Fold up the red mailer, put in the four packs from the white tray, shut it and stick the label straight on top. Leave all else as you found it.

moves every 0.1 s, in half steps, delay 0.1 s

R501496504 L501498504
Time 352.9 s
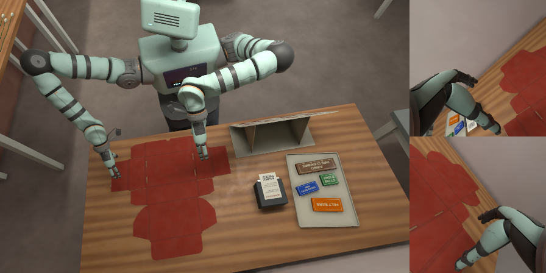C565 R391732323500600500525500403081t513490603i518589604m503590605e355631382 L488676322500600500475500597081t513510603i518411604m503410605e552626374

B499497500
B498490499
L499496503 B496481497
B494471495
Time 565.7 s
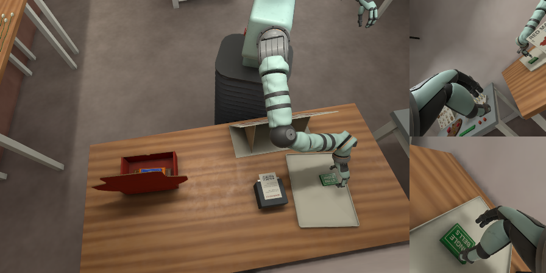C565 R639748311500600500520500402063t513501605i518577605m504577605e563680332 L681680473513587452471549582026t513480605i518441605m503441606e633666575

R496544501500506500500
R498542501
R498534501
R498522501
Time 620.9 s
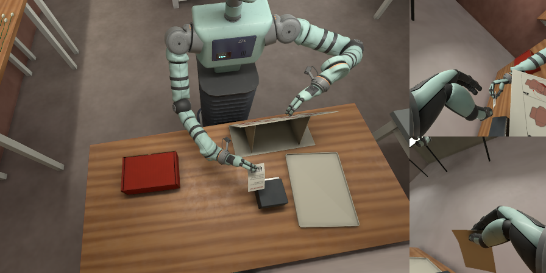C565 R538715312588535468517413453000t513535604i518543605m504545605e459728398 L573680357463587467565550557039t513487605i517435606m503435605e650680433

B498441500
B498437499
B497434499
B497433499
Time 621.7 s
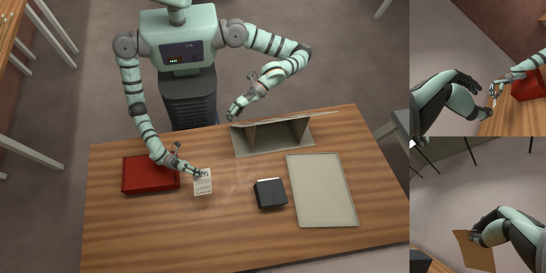C565 R482715308588534468517413453000t513535604i518543605m504545605e403728395 L517680353463587467565550557039t513487605i517435606m503435605e595680430

B498449499
B498455500
B499462500
B499471500
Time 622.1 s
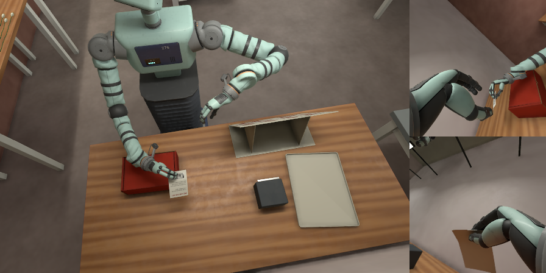C565 R458715307588534468516413453000t513535604i518543605m504545605e380728393 L493680351463587467565549557039t513487605i517435606m503435605e572680428

B499480500
B500489500
hold
hold
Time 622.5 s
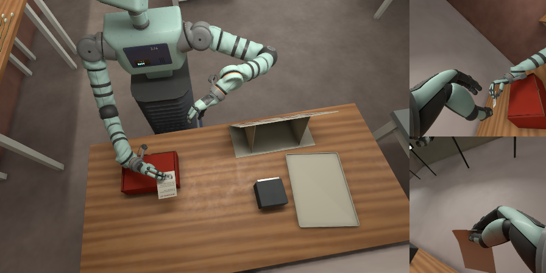C565 R448715306588534468516413453000t513535604i518543605m504545605e370728392 L483680351463587467566549557039t513487605i517435606m503435605e562680427

hold
hold
hold
hold
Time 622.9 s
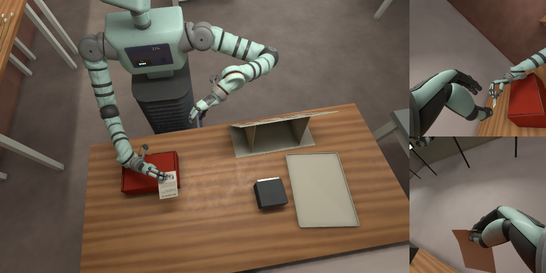C565 R450715306588535468517413453000t513535604i518543605m504545605e370728392 L485680351462587467565550557039t513487605i517435606m503435605e562680427

hold
hold
hold
hold
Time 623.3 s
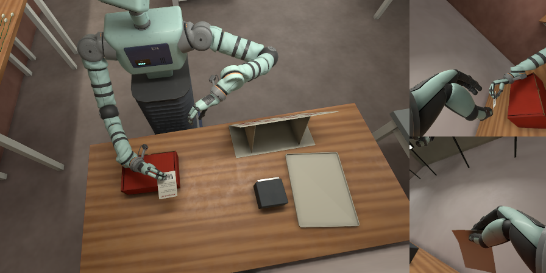C565 R449715306588534468517413453000t513535604i518543605m504545605e370728392 L484680351463587467565550557039t513487605i517435606m503435605e562680427

hold
Re521506508
Re536508514
Re529506512
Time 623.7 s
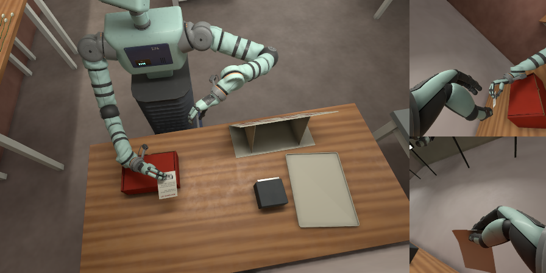C565 R449715306588534468517413453000t513535604i518543605m504545605e372729393 L484680351463587467565550557039t513487605i517435606m503435605e562680427

hold
hold
hold
R491498505501500497500 L489510491501504496500
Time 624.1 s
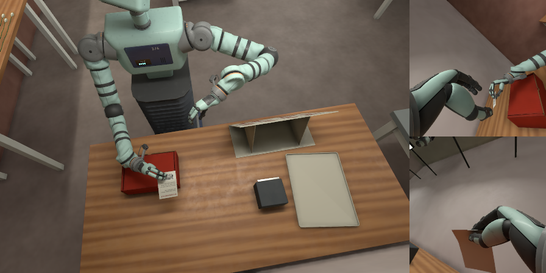C565 R449715306588535468517413453000t513535604i518543605m504545605e376729395 L484680351462587467565550557039t513487605i517435606m503435605e562680427

R485500511503502497500 L481526479504508492500
R472504517507504496500e474512519 L471546461508512487500
R460506525508504493500e460514525 L460564446510518480500
R449508531510504491500e455518535 L452572440512520477500
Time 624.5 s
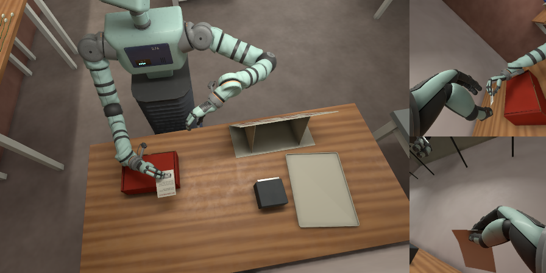C565 R446716308588534467514415450000t513535604i518543605m504545605e372731398 L481686346466590473571544555039t513487605i517435606m503435605e559683419

R442510535513506488500t502507497i499493497e458520547 L449574438512520477500
R441510540513506488500t502508497e464520551 L452576440512520477500
R445510538513506488500t502509497e469516549 L454574439511520476500
R451510532512506490500i500493497e479514546 L454574439509520476500
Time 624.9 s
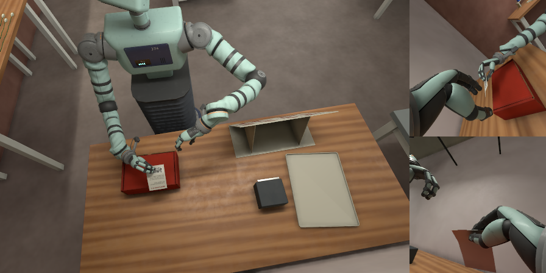C565 R434719315589530466505419442000t513535604i517543605m504545605e362735408 L471704332478597486585526545039t513487605i517435606m503435605e546688401

R458508528510504491500 L454574441510520478500
R467506523506502494500t501507498i500494498 L460566448509518482500
R474502517505502494500t501506498 L468552458508514485500
R483500512503502495500t501505498i499495498m499499500 L478534471505508488500
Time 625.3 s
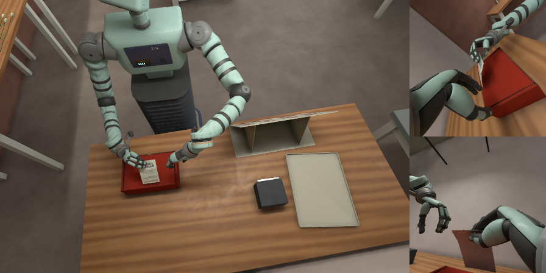C565 R425721321590526465498423436000t513535604i518543605m504545605e358738417 L462721319492600497594508532039t513487605i517435606m503435605e528690385

R490500509 L489518485502504493500
R498498507502500499500t501506498 L496506495499502496500
hold
R501496502
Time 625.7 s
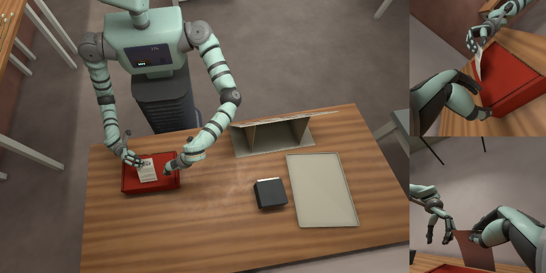C565 R422722323590525465495425434000t513534604i517543605m503545605e357738420 L458726315499600500596501528039t513487605i517435606m503435605e520689381

hold
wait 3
L501496504
hold
hold
